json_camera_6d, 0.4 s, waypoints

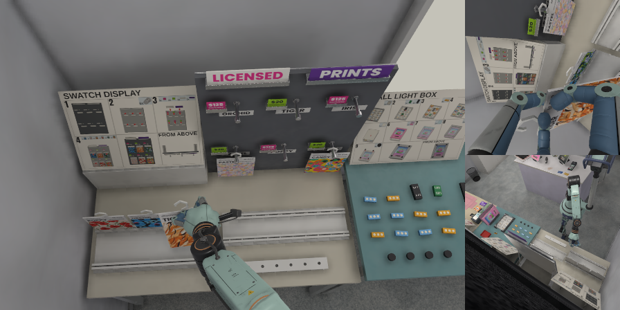R -99 136 1091, -20 -34 92, -25 93 28, 21, tips 0 15 131, 17 11 108, -16 12 107. Base. Camera 1425, 0 -41 -91
{"arm": {"position": [-0.099, 0.136, 1.091], "rotation": [0.945, 0.177, 0.275, -0.255, 0.925, 0.282], "gripper": 0.021, "thumb": [0.000, 0.015, 0.131], "index": [0.017, 0.011, 0.108], "middle": [-0.016, 0.012, 0.107]}, "base": [0.000, 0.000, 0.000]}

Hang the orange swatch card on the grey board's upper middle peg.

{"arm": {"position": [0.039, 0.076, 1.072], "rotation": [0.917, 0.215, 0.335, -0.320, 0.898, 0.302], "gripper": 0.027, "thumb": [0.000, 0.026, 0.117], "index": [0.017, 0.010, 0.109], "middle": [-0.016, 0.010, 0.108]}, "base": [0.000, 0.000, 0.000]}
